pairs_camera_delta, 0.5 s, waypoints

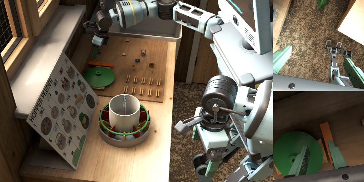R -209 -197 1664, -27 69 67, 19 -64 74, 40. L 176 165 850, -4 74 67, -15 -67 73, 110. Base. Camera 1082, 4 -74 -67

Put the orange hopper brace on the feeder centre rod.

R: position x=-18 y=+16 z=+52 rotation rx=+0.4 ry=-4.1 rz=-1.7 | L: position x=+0 y=+0 z=+0
